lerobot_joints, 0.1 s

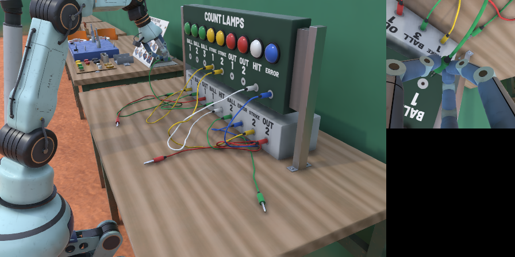R joints -42 7 75 -28 69 -50, 506 280 190, 42 -2 -91, -8 100 -5, 4, tips 0 -22 144, 1 1 144, -8 1 147. Torso joints 18. Base. Camera 113 -923 473, 35 83 -43, 91 -41 -3
{"j1.pos": -42.2, "j2.pos": 7.4, "j3.pos": 75.4, "j4.pos": -27.7, "j5.pos": 69.2, "j6.pos": -49.6, "grip.pos": 3, "thumb_x.pos": 0.0, "thumb_y.pos": -21.8, "thumb_z.pos": 144.5, "index_x.pos": 1.2, "index_y.pos": 0.6, "index_z.pos": 144.2, "middle_x.pos": -7.6, "middle_y.pos": 0.7, "middle_z.pos": 147.0, "t1.pos": 17.9, "forward.pos": 0.0, "left.pos": 0.0, "turn_left.pos": 0.0}

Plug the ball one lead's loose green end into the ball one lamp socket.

{"j1.pos": -40.9, "j2.pos": 11.5, "j3.pos": 68.8, "j4.pos": -26.9, "j5.pos": 71.9, "j6.pos": -50.9, "grip.pos": 21, "thumb_x.pos": 0.0, "thumb_y.pos": 2.6, "thumb_z.pos": 131.3, "index_x.pos": -28.0, "index_y.pos": -16.5, "index_z.pos": 115.0, "middle_x.pos": 28.6, "middle_y.pos": -16.4, "middle_z.pos": 112.9, "t1.pos": 17.9, "forward.pos": 0.0, "left.pos": 0.0, "turn_left.pos": 0.0}
